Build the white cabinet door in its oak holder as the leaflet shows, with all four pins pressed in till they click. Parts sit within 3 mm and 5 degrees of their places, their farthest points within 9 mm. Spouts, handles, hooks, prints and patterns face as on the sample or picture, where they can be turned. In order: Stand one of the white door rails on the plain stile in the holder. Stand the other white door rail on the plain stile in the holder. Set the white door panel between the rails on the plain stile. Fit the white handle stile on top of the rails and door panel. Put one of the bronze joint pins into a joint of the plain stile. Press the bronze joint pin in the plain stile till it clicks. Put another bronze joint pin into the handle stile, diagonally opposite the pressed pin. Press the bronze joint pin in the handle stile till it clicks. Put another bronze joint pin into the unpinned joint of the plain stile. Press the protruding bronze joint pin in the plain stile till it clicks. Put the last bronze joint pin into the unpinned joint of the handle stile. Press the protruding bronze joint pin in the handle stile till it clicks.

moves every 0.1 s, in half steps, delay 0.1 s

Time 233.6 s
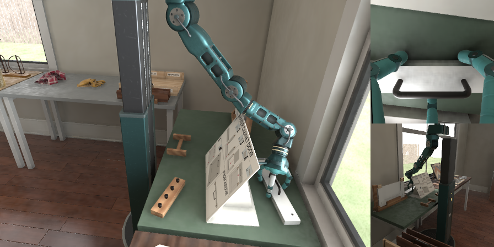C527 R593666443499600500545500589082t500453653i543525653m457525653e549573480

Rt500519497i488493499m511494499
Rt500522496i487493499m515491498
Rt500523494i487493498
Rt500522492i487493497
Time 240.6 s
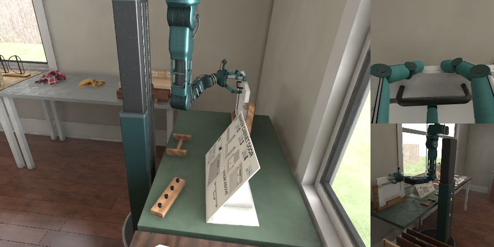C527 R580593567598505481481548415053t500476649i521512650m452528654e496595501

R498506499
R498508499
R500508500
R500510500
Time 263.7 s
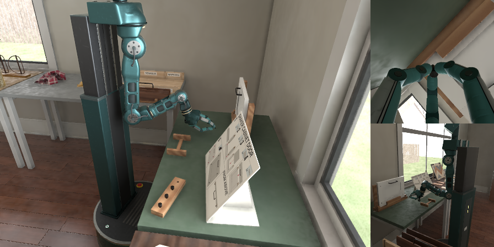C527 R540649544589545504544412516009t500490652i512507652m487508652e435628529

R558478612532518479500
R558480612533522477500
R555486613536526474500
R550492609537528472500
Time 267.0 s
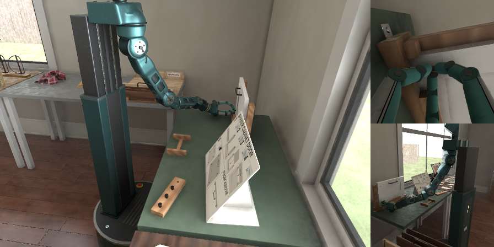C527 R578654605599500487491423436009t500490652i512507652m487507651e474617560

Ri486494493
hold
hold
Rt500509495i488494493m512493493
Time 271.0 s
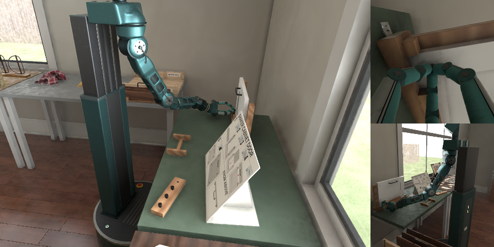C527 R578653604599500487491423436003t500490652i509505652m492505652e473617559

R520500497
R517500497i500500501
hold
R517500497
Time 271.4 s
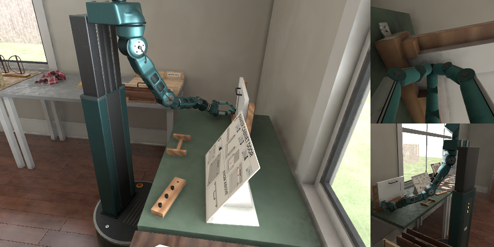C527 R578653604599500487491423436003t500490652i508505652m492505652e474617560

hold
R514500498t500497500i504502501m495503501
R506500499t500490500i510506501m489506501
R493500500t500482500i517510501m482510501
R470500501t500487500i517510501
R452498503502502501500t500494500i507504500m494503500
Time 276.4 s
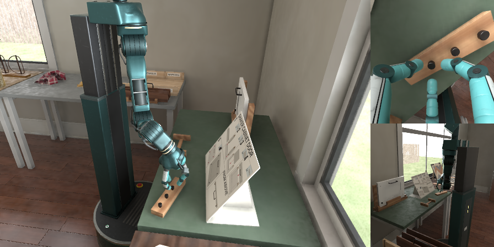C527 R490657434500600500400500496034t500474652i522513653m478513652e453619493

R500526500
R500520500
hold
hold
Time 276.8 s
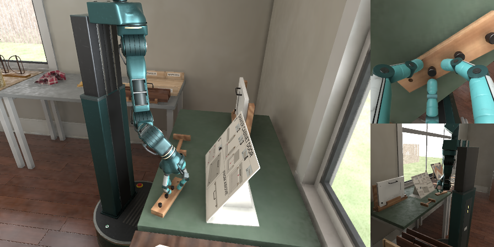C527 R490661434500600500400500496034t500474652i522513653m478513652e453620494

hold
R500500500t500502500i497498500m502499500
Rt500505500i495497500m504497500
Ri495497500
Rt500505500i495497500m504497500
Rt500505500i495497500m504497500
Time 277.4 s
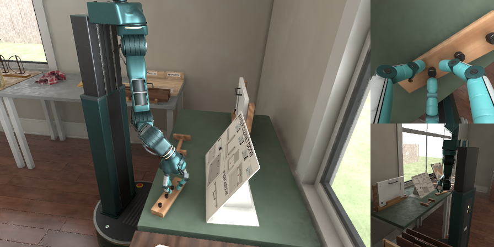C527 R490661434500600500400500496025t500479652i517510653m482511653e453620494

Rt500505500i495497500m504497500
Rt500505500i495497500m505497500
Rt500505500i495497500m505497500
Rt500505500i495497499m505497500
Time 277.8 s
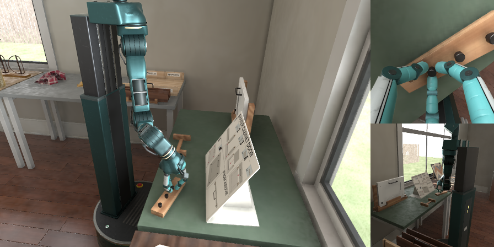C527 R490661434500600500400500496014t500485652i512507653m486508653e453620494

Rt500502498i495497497m504498497
Rt500506496i490494494m509495494
Rt500510494i486492491m514492491
hold
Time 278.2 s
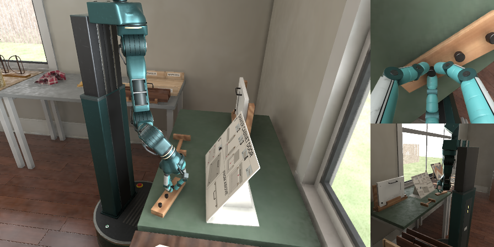C527 R490661434500600500400500496010t500486652i510506653m488507652e453620494

hold
R500488500
R500474500
R502460501
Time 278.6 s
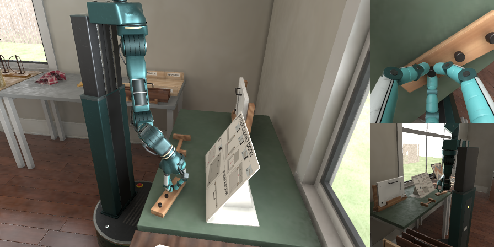C527 R490660434500600500400500496010t500486652i510506652m488507652e453620494

R504452505498500499500
R513454516493494493500
R525462530488486489500
R537476548480478486500
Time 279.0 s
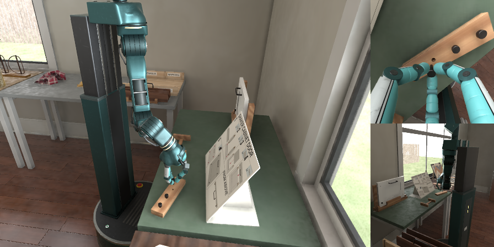C527 R491651435502600497400502494010t500486652i510506652m488507652e454619493

R548484564472472480500
R556484576469468475500
R559480586468466472500
R560474589466464471500
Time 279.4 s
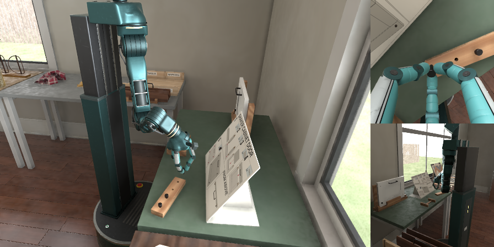C527 R502646447518596480404512474010t500486652i510506652m488507652e452625507

R560468589464462472500
R560462589464464472500
R560458589466464471500
R560456589468462470500
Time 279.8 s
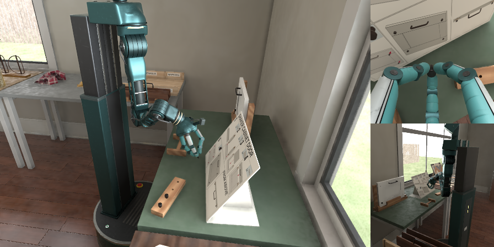C527 R517638468547580463421519442010t500486652i510506652m488507652e443629528

R560456589468462470500
R558458590468464470500
R558460590466464469500
R556460594466464469500
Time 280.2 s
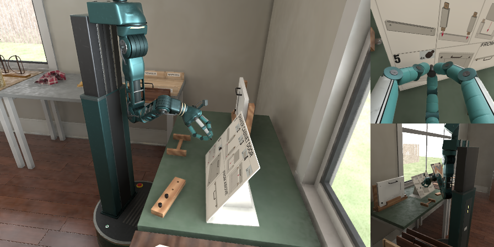C527 R529629485570560461442517421010t500486652i510506652m488507652e438629535

R555462595466466469500
R554464597464468467500
R548468598464468467500
R545472593466470469500
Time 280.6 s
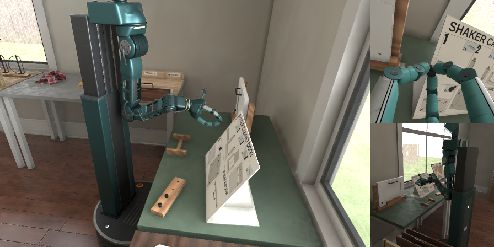C527 R542619506590532469466504406010t500486652i510506652m488507652e431628536

R540476585471474472500
R544480570476480475500
R546484552481484482500m513491492
R548490532488490489500m513491492
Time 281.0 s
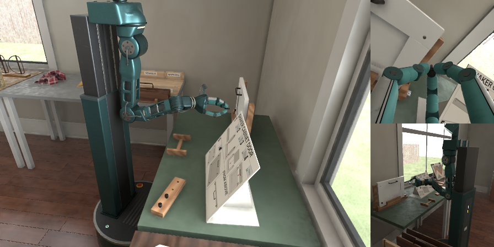C527 R552613525598506482483488402010t500486652i510506652m488507652e431628533

R547496514m513491492
R538498502498498499500m513491492
R524498497m513491492
R512500496m513491492
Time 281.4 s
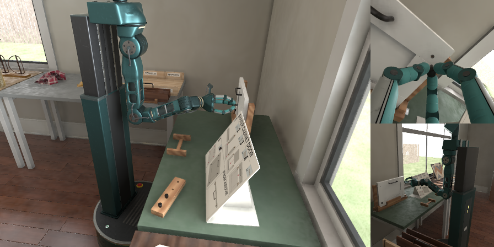C527 R561611529599500486487483402010t500486652i510506652m488507652e440629531

Rm513491492
Rm513491492
Rm513491492
Rm513491492
R503498500m513491492
R506494502m512491492
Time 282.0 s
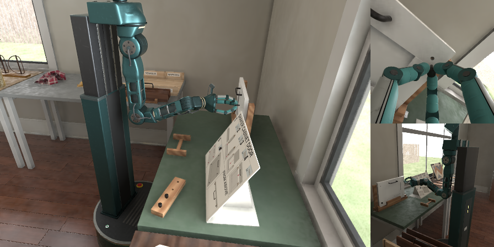C527 R563611529599500487487483402010t500486652i510506652m488507652e442629530

R510494503m512491492
R510494503m512491492
R510494503m512491492
R510494503m512491492
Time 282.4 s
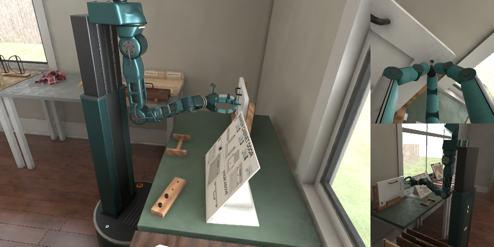C527 R565610529599500487487483402010t500486652i510506652m488507652e444629530

R510498500m512491492
R507500497m512491492
R507502497m512491492
R508500499m512491493
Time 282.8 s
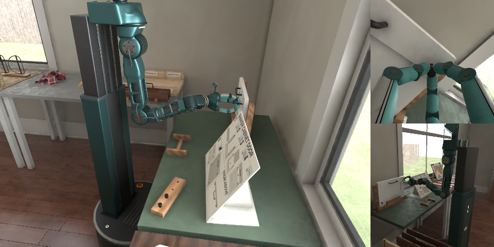C527 R567610529599500487487483402010t500486652i510506652m488507652e446629530

R508500499m512491493
R508500499m512491493
R508500499m512490492
R511500498m512490492
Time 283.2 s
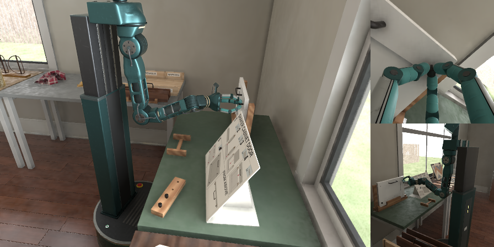C527 R568610529599500487487483402010t500486652i510506652m488507652e447628529

Ri488492492m512490492
Ri488492492m512490493
Rm512490493
Rm512490493
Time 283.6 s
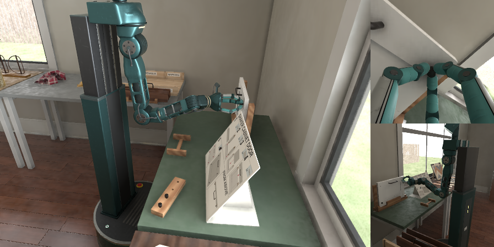C527 R570610529599500487487483402010t500486652i510506652m488507652e449628529

Rt500508496i490493494m510491494
Rt500503499i496497498m504496498
Rt500499500i501500500m499500500
Rt500499500
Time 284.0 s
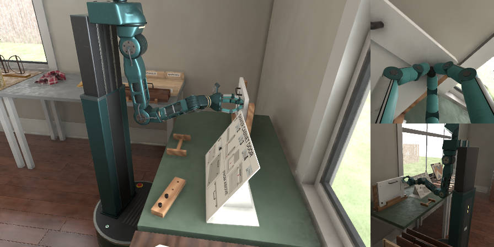C527 R570610529599500487487483402011t500486652i510506652m487507652e449628529

Rt500498500i501501500m499501500
Rt500498500i502501500m498501500
R500502500t500496500i504503500m496502500
Rt500495500i507504500m495503500
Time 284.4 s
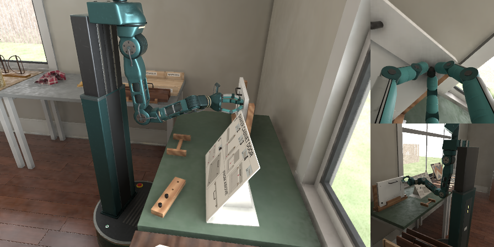C527 R570610529599500487487483402016t500483652i512507652m485508652e449628529

Rm497502500
Rm498501500
hold
R497500500
R493500500
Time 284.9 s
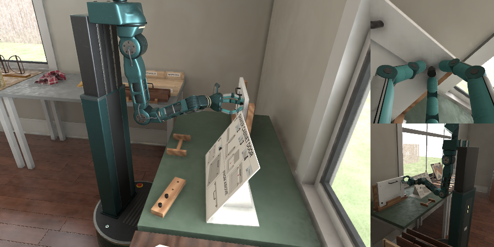C527 R570610529599500487487483402027t500479652i519511653m481511652e448628529

R484500501
R478500504
R475500504
R479502502
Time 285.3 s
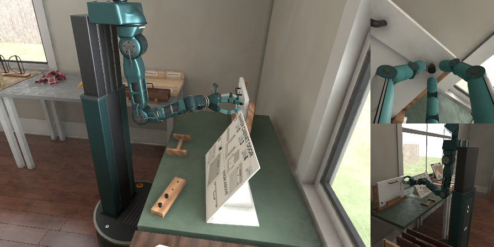C527 R567610529599500487487483402027t500479652i519511653m481511652e446629530

R487504501
hold
hold
Rt500501500i498499500m501499500
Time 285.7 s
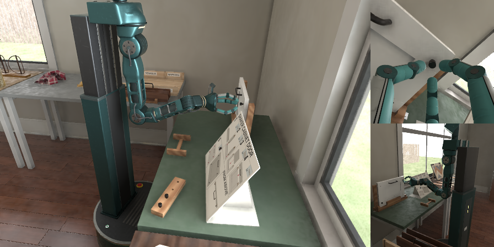C527 R564611529599500487487483402027t500479652i519511653m481511652e443629530

R504500501t500504500i496497500m504498500
hold
R506500499t500504500i495497500m504497500
Rt500504500i495497500m504497500
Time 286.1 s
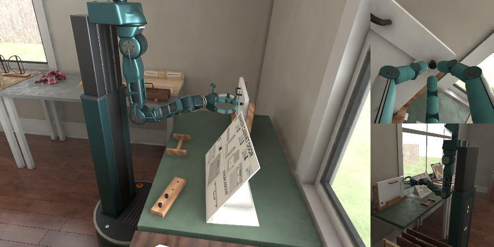C527 R564611529599500487487483402019t500482652i515509653m484509653e443629530

R504500498t500504501i495497500m504497500
R504500501t500504501i496497500m505497500
R504500501t500504500
R504500501t500506497i492495496m508495496
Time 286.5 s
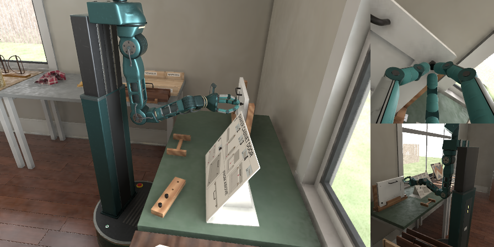C527 R565611529599500487487483402007t500488653i510506653m490506653e444629530

R504500498t500502500i499500500m501499500
R507500497
R508500499
R510498500
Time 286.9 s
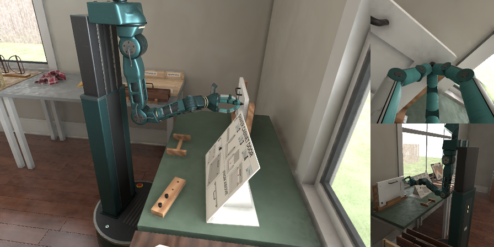C527 R566610529599500487487483402003t500490653i508505652m491505653e445629530

R513498499
R516500499i502501501
R517502497
R520502497i503502502
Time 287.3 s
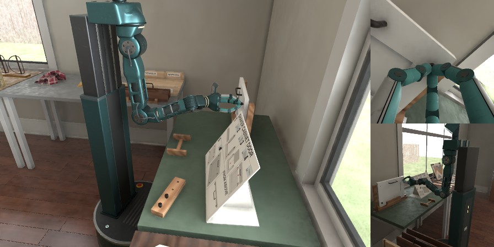C527 R567610529599500487487483402002t500490653i507504651m491505653e447629530

R523504499i504502503
R526504499t500500499
R528504498i505503504
hold
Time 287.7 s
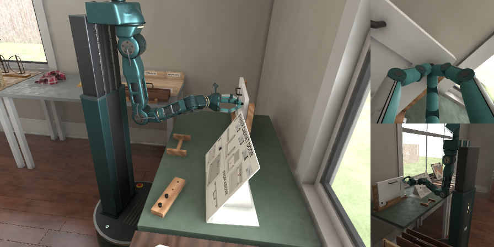C527 R568610529599500487487483402002t500490652i506504650m491505653e448628529

R524502497i506504504
Ri506503504m502499499
Rt500504499i500500501m506496497
R518504498t500505498i498499500m508495496
R508504499t500500499i502501501m503498497
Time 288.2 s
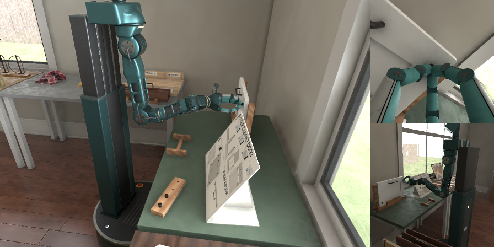C527 R569610529599500487487483402001t500490652i505503649m491505653e448628529

R497502500t500491500i510506502m494504499
R476502503t500485501i515509503m487508501
R456498503t500487501i515509502m487508501
R451488497501502498500i509505501
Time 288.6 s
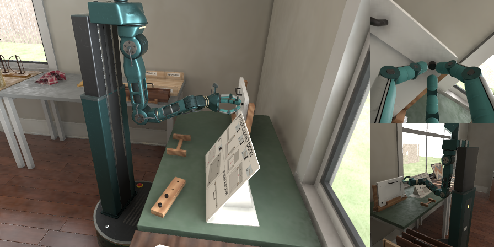C527 R566611529599501487487483402022t500479652i516509652m484509652e446629530

R460476487504502498500t500497500
R480462469506504499500
R497450452508508499500
R508442430512512501500
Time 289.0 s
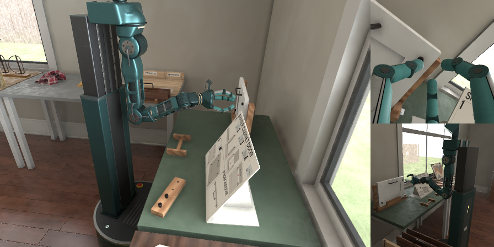C527 R559604525599500484484486402034t500475652i522513652m478513652e440629531

R511442412512516504500
R508450398513520506500
R504462390512522511500
R496478384514522515500
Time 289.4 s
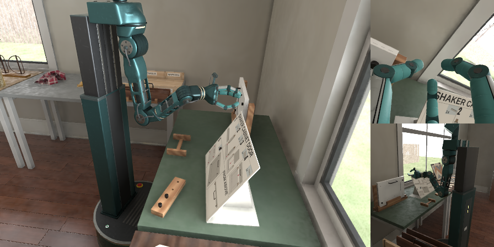C527 R560593505596506472473494404034t500475652i522513652m478513652e450628527

R487496383516524516500
R480510386516526519500
R473520390519526521500
R466532395521526522500
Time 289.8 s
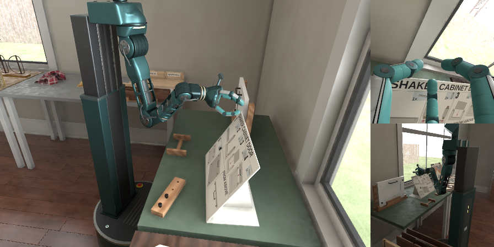C527 R556594476587525456455502411034t500475652i522513652m478513652e460625516

R461542399523526523500
R457550406526526526500
R452558412529526528500
R446564420532526528500
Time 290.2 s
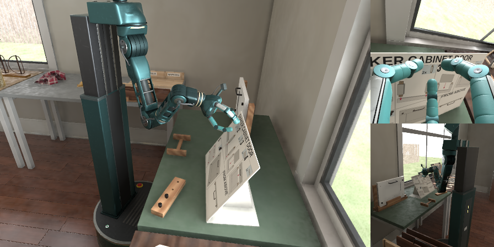C527 R547604458573545449440507420034t500475652i522513652m478513652e461624510

R440570428534526529500
R437572436534526529500
R433572443536526528500
R425570447539528528500
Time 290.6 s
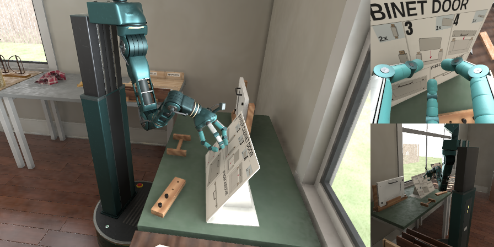C527 R531622441548574454422512438034t500475652i522513652m478513652e461621501

R421568452539528528500
R418560454539530528500
R412552455539532525500
R408542457537534524500
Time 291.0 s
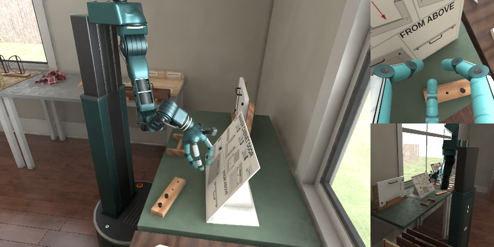C527 R515634433526591469410511458034t500475652i522513652m478513652e460619495

R408534460535534523500
R412526465531532519500
R420524468526530516500
R432528474522526513500
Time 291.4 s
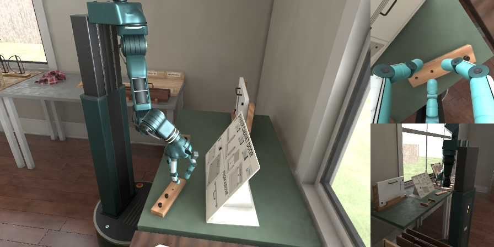C527 R493643424505599491401504486034t500475652i522513652m478513652e455614484

R449532481517520510500
R468538490508512506500
R485538497503506502500
R494532501
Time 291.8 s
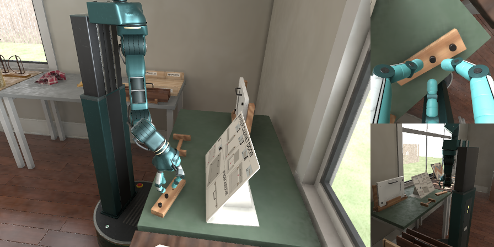C527 R485649422500600500400500496034t500475652i522513652m478513652e453613482

R500524500
R500514500
hold
hold
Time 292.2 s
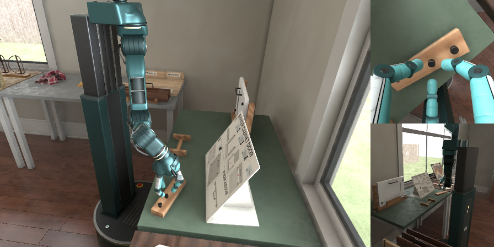C527 R484654422500600500400500497034t500475652i522513652m478513652e452614483

hold
R502508501
R502516501
R500526500
R500530500
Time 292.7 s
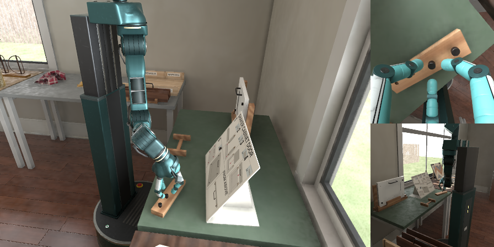C527 R485657422500600500400500497034t500475652i522513652m478513652e452614484

R500526500
R500518500
R500508500
hold
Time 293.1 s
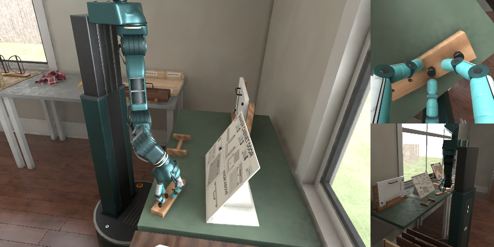C527 R485661422500600500400500497034t500475652i522513652m478513652e452615485

hold
Rt500503500i498499500m502499500
Rt500505500i496498500m504498500
Rt500505500
Rt500505500i496498500m504498500
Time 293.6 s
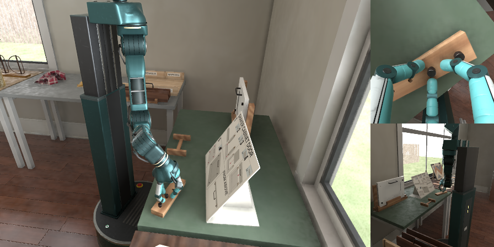C527 R485661422500600500400500497029t500478653i520511652m480511652e452615485

Rt500505500i496498500m504498500
Rt500505500i496498500m504498500
Rt500505500i496498500m504498500
Rt500505500i496498500m504498500
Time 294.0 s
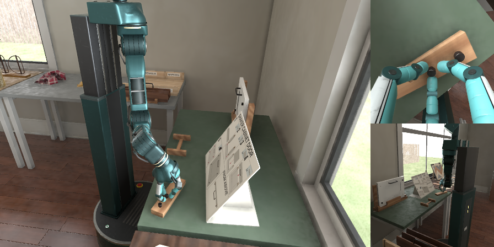C527 R485661422500600500400500497018t500484653i516509652m485509652e452615485

Rt500505500i496498500m504498500
Rt500500499i496497500m500500501
Rt500499500i498499500m499500500
Rt500506498i495497497m506496497
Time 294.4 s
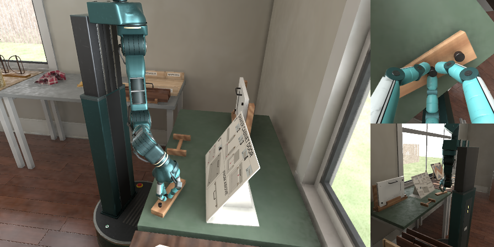C527 R485661422500600500400500497013t500487653i512507653m486508653e452615485

Rt500510496i492495495m511493494
Ri491495494
hold
hold
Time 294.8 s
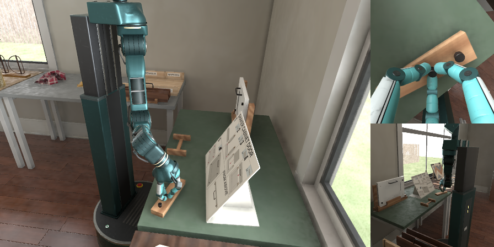C527 R485661422500600500400500497010t500488653i511506652m487508653e452615485

R500488500
R500476500
R502462501
R505454503498498499500
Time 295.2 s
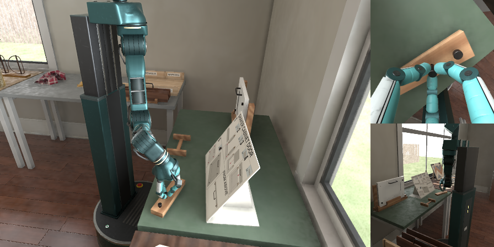C527 R485656422500600500400500497010t500488653i511506652m487508653e452614484

R514458512491492496500
R523466523484486491500
R535480537476480485500
R544488548471474482500
